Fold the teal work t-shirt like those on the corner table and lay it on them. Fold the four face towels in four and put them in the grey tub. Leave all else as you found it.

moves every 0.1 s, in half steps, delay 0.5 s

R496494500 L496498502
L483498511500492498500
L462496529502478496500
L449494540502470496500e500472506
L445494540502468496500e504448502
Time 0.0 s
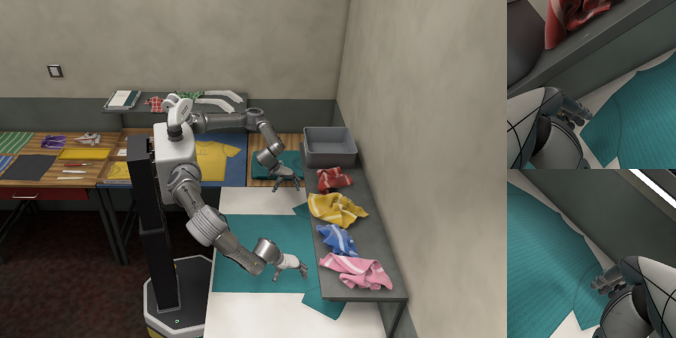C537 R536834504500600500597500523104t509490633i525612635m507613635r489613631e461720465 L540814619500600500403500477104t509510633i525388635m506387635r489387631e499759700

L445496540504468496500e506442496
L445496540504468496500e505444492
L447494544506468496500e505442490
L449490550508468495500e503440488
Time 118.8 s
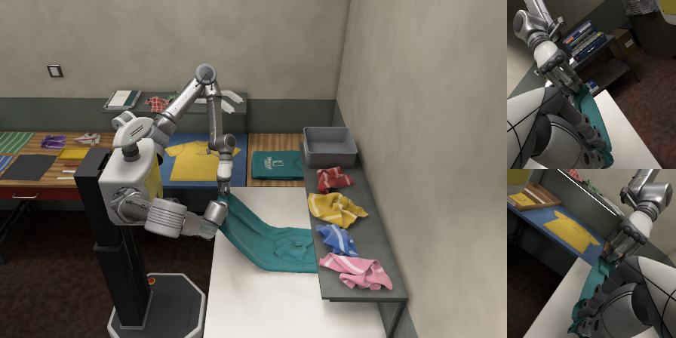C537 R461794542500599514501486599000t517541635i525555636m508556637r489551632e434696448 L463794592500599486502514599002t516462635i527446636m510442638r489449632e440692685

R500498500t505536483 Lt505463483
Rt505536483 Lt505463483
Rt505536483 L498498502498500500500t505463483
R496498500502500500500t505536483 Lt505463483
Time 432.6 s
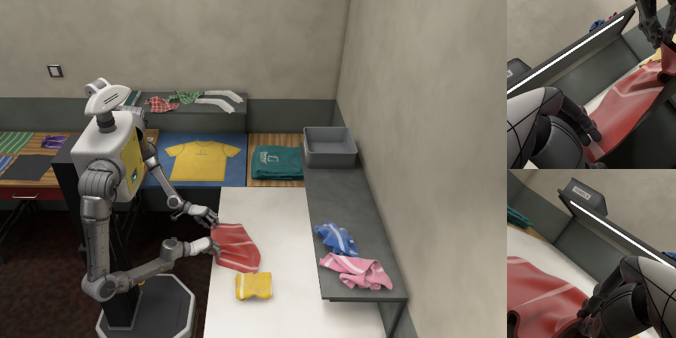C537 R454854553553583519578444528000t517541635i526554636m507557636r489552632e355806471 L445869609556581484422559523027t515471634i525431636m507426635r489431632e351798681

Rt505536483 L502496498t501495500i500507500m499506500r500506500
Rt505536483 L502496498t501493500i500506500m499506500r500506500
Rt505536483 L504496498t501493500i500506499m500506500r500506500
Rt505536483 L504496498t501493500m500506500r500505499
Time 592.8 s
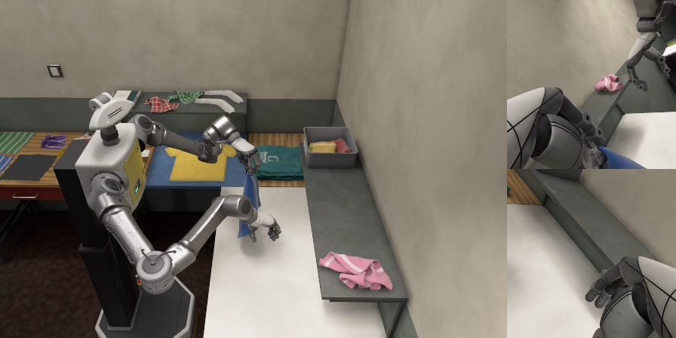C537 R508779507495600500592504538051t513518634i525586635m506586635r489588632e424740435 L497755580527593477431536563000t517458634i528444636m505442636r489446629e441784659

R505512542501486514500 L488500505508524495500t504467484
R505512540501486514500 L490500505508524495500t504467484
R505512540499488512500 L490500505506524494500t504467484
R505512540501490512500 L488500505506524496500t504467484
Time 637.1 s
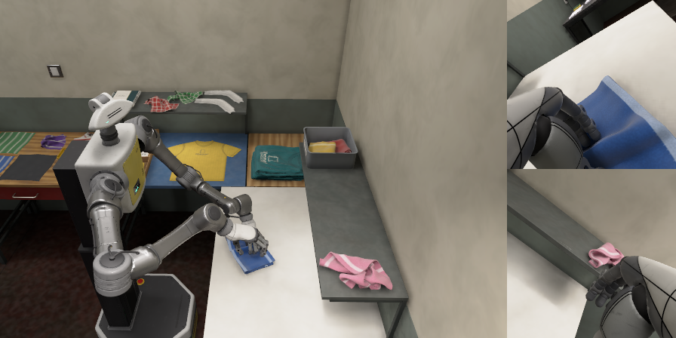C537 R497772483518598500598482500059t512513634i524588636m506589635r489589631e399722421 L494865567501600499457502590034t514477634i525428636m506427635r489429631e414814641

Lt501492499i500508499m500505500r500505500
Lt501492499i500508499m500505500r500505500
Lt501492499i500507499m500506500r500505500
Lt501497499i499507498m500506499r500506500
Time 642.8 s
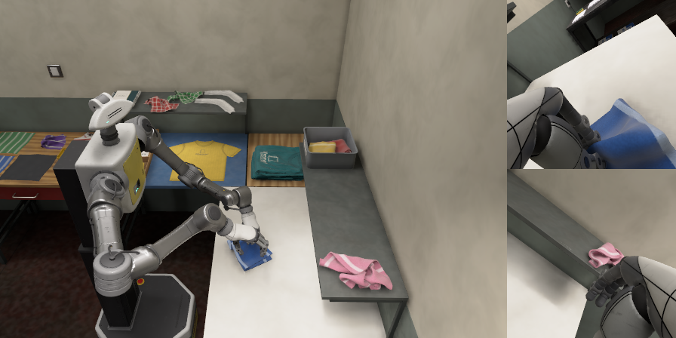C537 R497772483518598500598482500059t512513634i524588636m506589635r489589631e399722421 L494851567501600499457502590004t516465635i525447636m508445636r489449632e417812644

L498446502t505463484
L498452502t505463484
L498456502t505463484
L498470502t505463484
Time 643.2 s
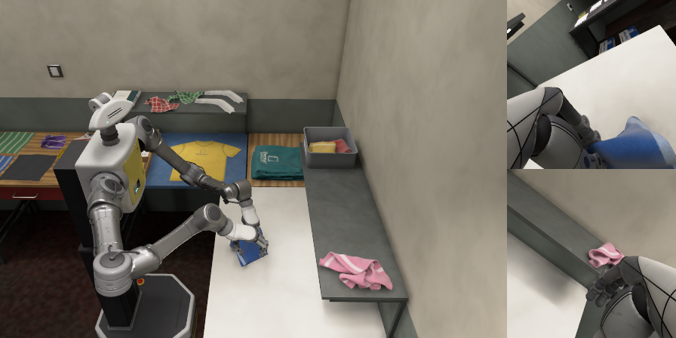C537 R497772483518598500598482500059t512513634i524588636m506589635r489589631e399722421 L494840567501600499457502590004t516465635i525447636m508445636r489449632e419810644

L498486502t505463484
Lt505463484
Lt505463484
Lt505463484
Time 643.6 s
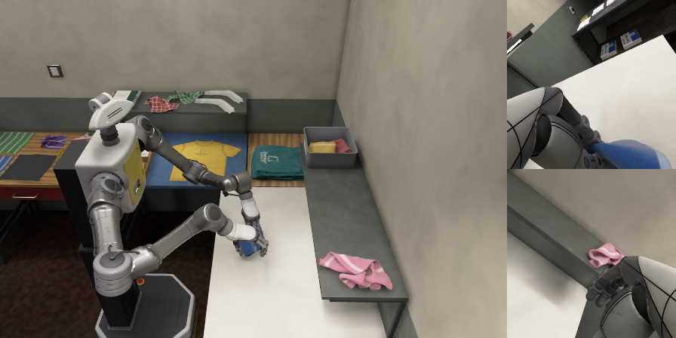C537 R497772484518598500598482500059t512513634i524588636m506589635r489589631e399722421 L494828567502600499457502590004t516465635i525447636m508445636r489449632e423807645

Lt505463484
Lt505463484
Lt505463484
Lt505463484
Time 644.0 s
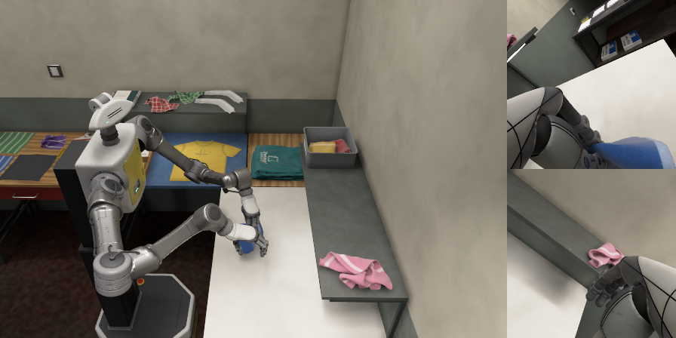C537 R497772483518598500598482500059t512513634i524588636m506589635r489589631e399722421 L494825567501600499457502590004t516465635i525447636m508445636r489449632e424806645

Lt505463484
Lt505463484
Lt505463484
Lt505463484
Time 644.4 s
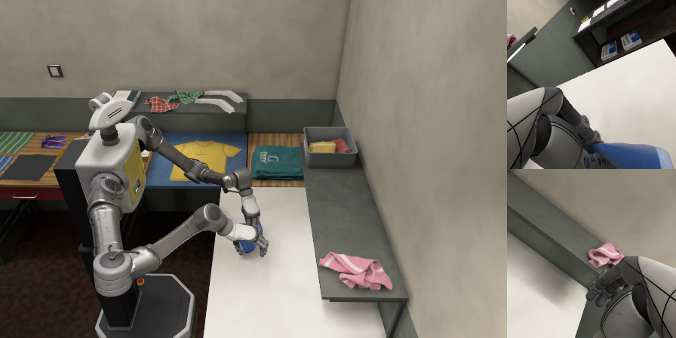C537 R497772483518598500598482500059t512513634i524588636m506589635r489589631e399722421 L494825567501600499457502590004t516465635i525447636m508445636r489449632e424806645

Lt505463484
Lt505463484
Lt505463484
Lt505463484
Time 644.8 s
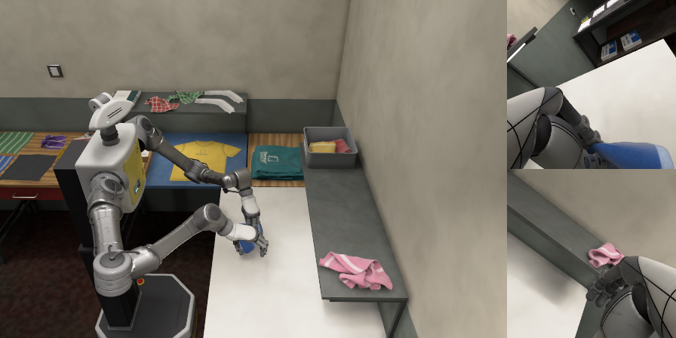C537 R497772483518598500598482500059t512513634i524588636m506589635r489589631e399722421 L494825567501600499457502590004t516465635i525447636m508445636r489449632e424806645

Lt505463484
Lt505463484
Lt505463484
Lt505463484
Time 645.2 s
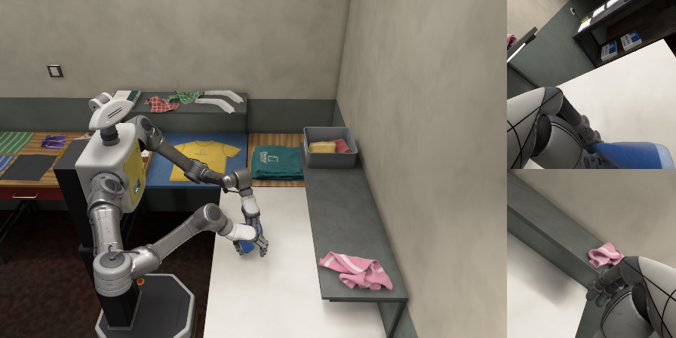C537 R497772483518598500598482500059t512513634i524588636m506589635r489589631e399722421 L494825567501600499457502590004t516465635i525447636m508445636r489449632e424806645

Lt505463484
Lt505463484
Lt505463484
Lt505463484
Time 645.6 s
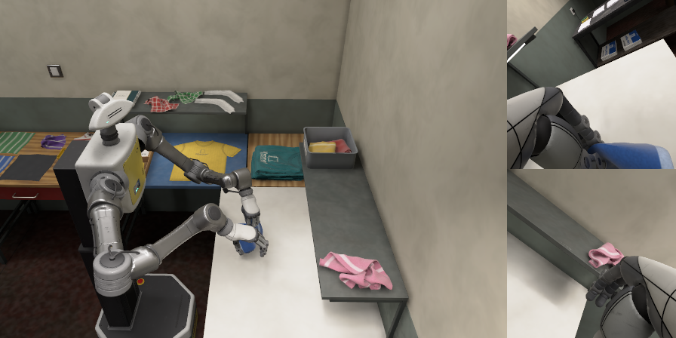C537 R497772483518598500598482500059t512513634i524588636m506589635r489589631e399722421 L494825567501600499457502590004t516465635i525447636m508445636r489449632e424806645

Lt505463484
Lt505463484
Lt505463484
Lt505463484
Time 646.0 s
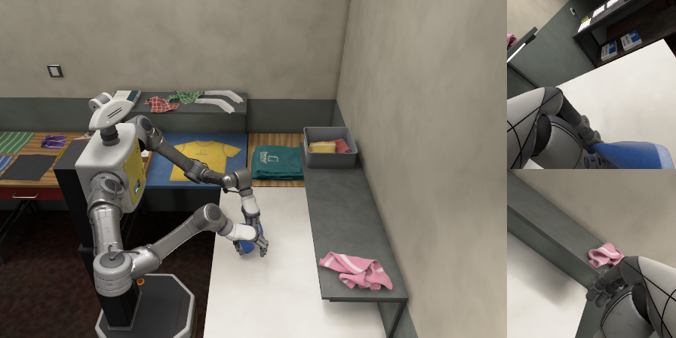C537 R497772483518598500598482500059t512513634i524588636m506589635r489589631e399722421 L494825567501600499457502590004t516465635i525447636m508445636r489449632e424806645

Lt505463484
Lt505463484
L501484510500496500500t505463484
L506464522498492500500t505463484
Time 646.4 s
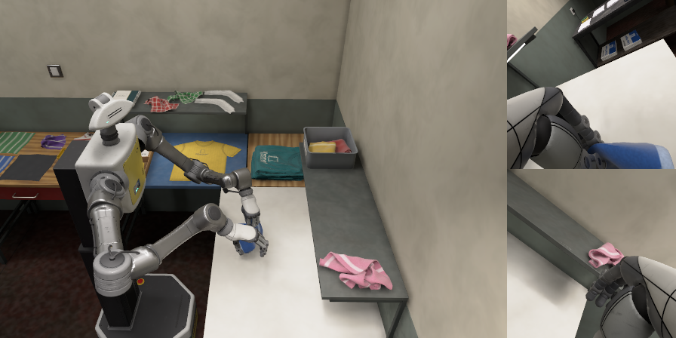C537 R497772483518598500598482500059t512513634i524588636m506589635r489589631e399722421 L494825567501600499457502590004t516465635i525447636m508445636r489449632e424806645

L508452529498488498500t505463484
L506450534498486498500t505463484
L506452534498486500500t505463484
L508452531498488500500t505463484m498513493
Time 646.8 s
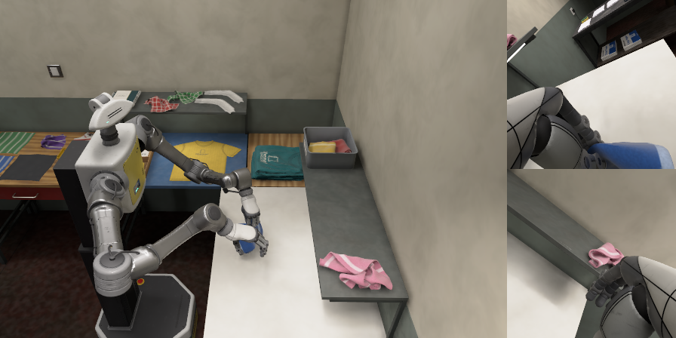C537 R497772483518598500598482500059t512513634i524588636m506589635r489589631e399722421 L494825567501600499457502590004t516465635i525447636m508445636r489449632e424806645

L508452529500488500500t505463484
L508452531500486500500t505463484e512490503
L506450532498486498500t505463484
L506450532498488498500t505463484
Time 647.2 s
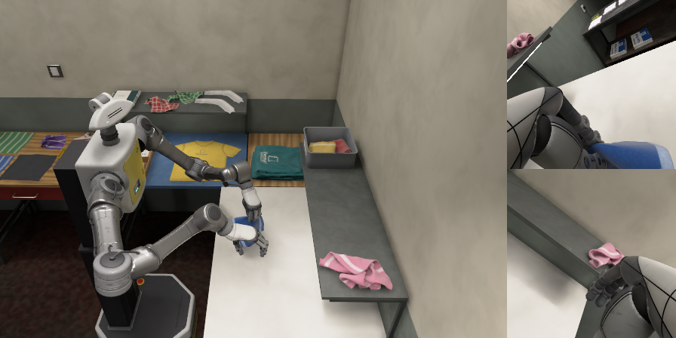C537 R497772484518598500598482500059t512513634i524588636m506589635r489589631e399722421 L496816572502600498450503586004t516465635i525447636m508445636r489449632e425805648

L509450535500486498500t505463484
L511452541500482498500t505463484
L509452545498480498500t505463484
L509450545498480498500t505463484
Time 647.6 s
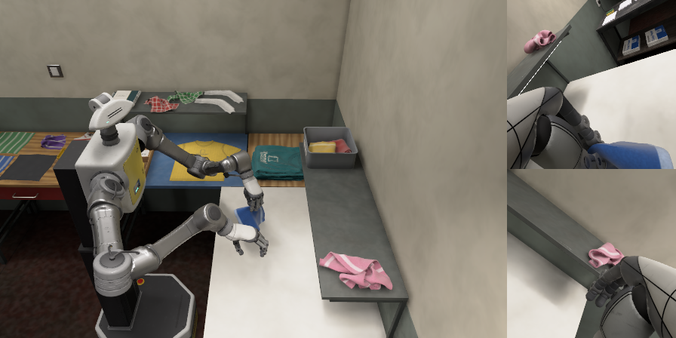C537 R497772483518598500598482500059t512513634i524588636m506589635r489589631e399722421 L499806578502600497442504581003t516465635i525447635m509445636r489449632e428802650

L511450545500480498500t505463484
L511450545500482498500t505463484
L511450547500482498500t505463484
L509450545500480500500t505463484
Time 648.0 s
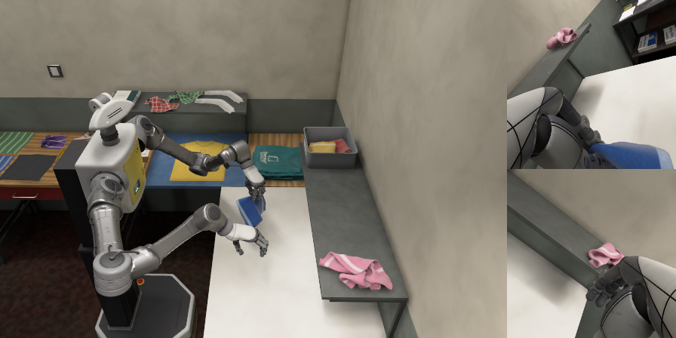C537 R497772483518598500598482500059t512513634i524588636m506589635r489589631e399722421 L501796586504600496433506574003t516465635i525447635m509445636r489449632e430799652

L509450545498480498500t505463484
L509452545498480498500t505463484
L509450545500480498500t505463484
L511450545500480498500t505463484e516462531
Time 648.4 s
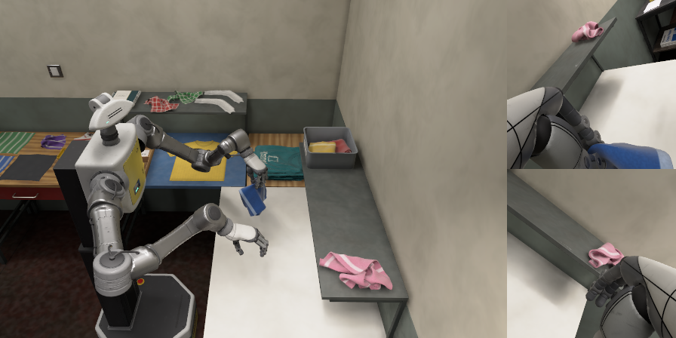C537 R497772484518598500598482500059t512513634i524588636m506589635r489589631e399722421 L504785595507600495423508563003t516465635i525447635m509445636r489449632e433795656

L511454545500482498500t505463484e513458539
L509460547500482498500t505463484e509460539
L509462547500482498500t505463484e505458546
L509462545500482498500t505463484e507460540
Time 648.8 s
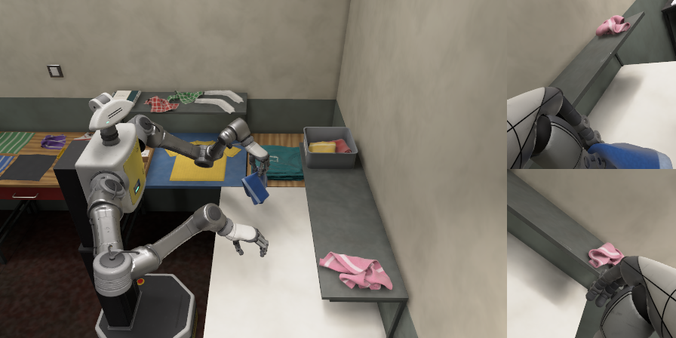C537 R497772483518598500598482500059t512513634i524588636m506589635r489589631e399722421 L507775605508600495415509551003t516465635i525447635m509445637r489449632e436791659

L509462545500482498500t505463484e505458540
L511462545500482498500t505463484m496514493e503454540
L511462545498482498500t505463484e504458530
L509462545498482498500t505463484
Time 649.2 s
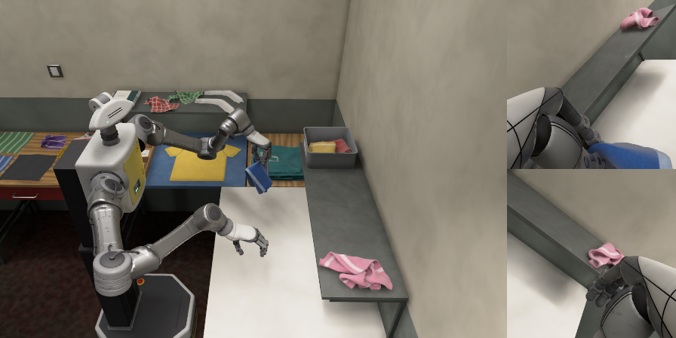C537 R497772483518598500598482500059t512513634i524588636m506589635r489589631e399722421 L510766614510599496409511539003t516465635i525447636m510444637r489449632e438783666

L509462545500482498500t505463484e504464524
L509462545500482498500t505463484e498454534
L509460543500482498500t505463484e502458524
L509462545500482498500t505464484
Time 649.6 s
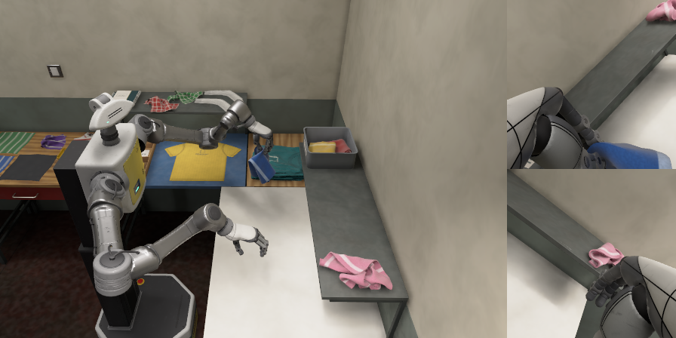C537 R497771484518598500598482500059t512513634i524588636m506589635r489589631e399722421 L513758624512599498404512526003t516464635i525447636m510444637r489449632e439773675

L506472532500486498500t505464484
Lt505464484
Lt505464484
Lt505464484
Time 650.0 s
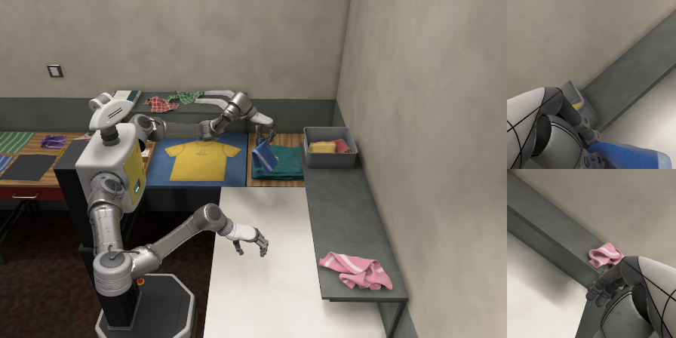C537 R497772484518598500598482500059t512513634i524588636m506589635r489589631e399722421 L516750633513599499402513513003t516464635i525446636m510444637r489449632e439765682

Lt505464484
Lt505464484
Lt505464484
L498500502t505464484
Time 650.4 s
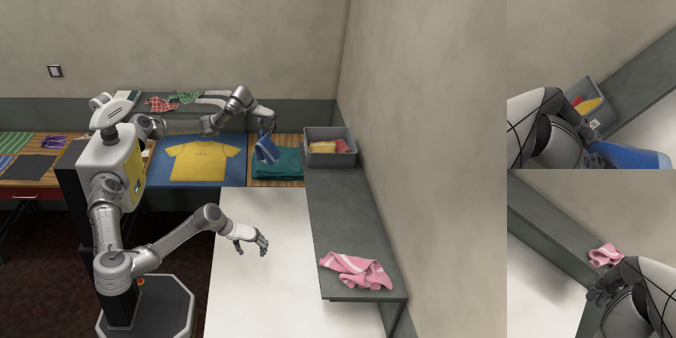C537 R497772484518598500598482500059t512513634i524588636m506589635r489589631e399722421 L518744640514599500401514504003t516464635i525446636m510444637r489449632e440760683

Lt505464484
Lt505464484
Lt505464484
Lt505464484
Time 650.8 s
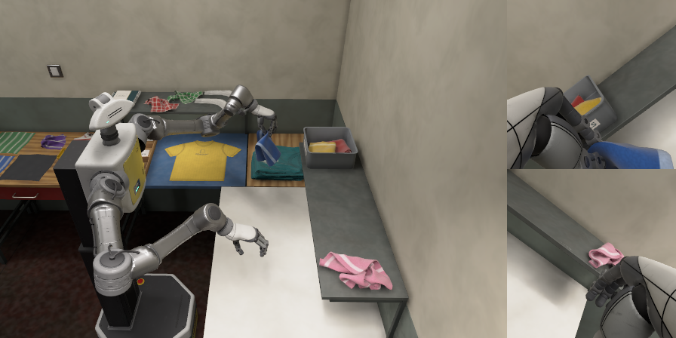C537 R497772484518598500598482500059t512513634i524588636m506589635r489589631e399722421 L518744640514599500401514504003t516464635i525446636m510444637r489449632e440760683

Lt505464484
Lt505464484
Lt505464484
Lt505464484
